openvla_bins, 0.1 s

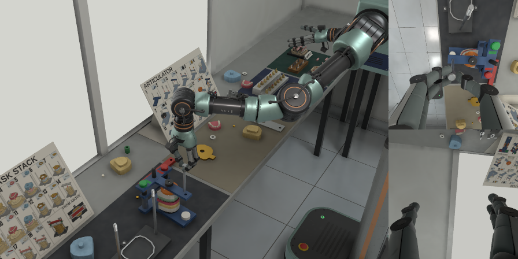R 471 -430 2079, -81 -11 57, -51 60 -61, 126, tips 0 -75 146, 12 74 147, -12 74 147. L -33 113 1466, 0 81 58, -78 -37 51, 5, tips 0 12 145, 12 -10 146, -12 -10 146. Base. Camera 2019, 0 -81 -59

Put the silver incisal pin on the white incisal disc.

128 128 128 128 128 128 255 128 128 128 128 128 128 128 128 128 129 130 129 128 128 128 0 128 128 128 128 128 128 128 128 128 128 128 128
